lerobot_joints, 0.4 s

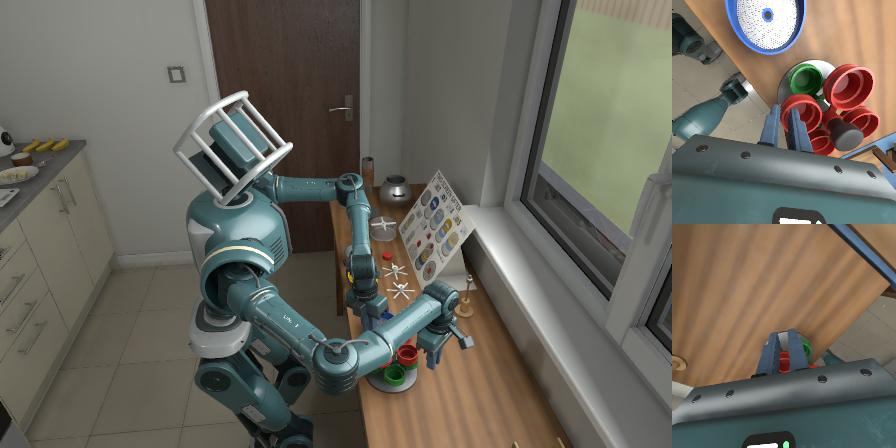R joints 80 53 -80 91 -96 92 -97, 501 -304 154, 0 0 -100, -72 -70 0, 13. L joints 93 -7 -104 88 -93 71 -39, 368 -140 118, 9 -9 -99, 70 -70 12, 13. Torso joints 413. Base. Camera 208 -1075 1057, 7 85 -53, 100 -10 -3
{"right_j1.pos": 79.6, "right_j2.pos": 53.3, "right_j3.pos": -79.9, "right_j4.pos": 90.6, "right_j5.pos": -96.4, "right_j6.pos": 91.9, "right_j7.pos": -97.5, "right_grip.pos": 12, "left_j1.pos": 92.6, "left_j2.pos": -7.5, "left_j3.pos": -104.0, "left_j4.pos": 88.1, "left_j5.pos": -92.6, "left_j6.pos": 71.4, "left_j7.pos": -38.6, "left_grip.pos": 12, "t1.pos": 412.7, "forward.pos": 0.0, "left.pos": 0.0, "turn_left.pos": 0.0}

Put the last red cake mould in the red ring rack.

{"right_j1.pos": 79.6, "right_j2.pos": 53.3, "right_j3.pos": -79.9, "right_j4.pos": 90.5, "right_j5.pos": -96.4, "right_j6.pos": 91.9, "right_j7.pos": -97.5, "right_grip.pos": 50, "left_j1.pos": 96.6, "left_j2.pos": -4.7, "left_j3.pos": -100.5, "left_j4.pos": 93.6, "left_j5.pos": -89.7, "left_j6.pos": 74.5, "left_j7.pos": -36.6, "left_grip.pos": 12, "t1.pos": 412.7, "forward.pos": 0.1, "left.pos": 0.0, "turn_left.pos": 0.0}
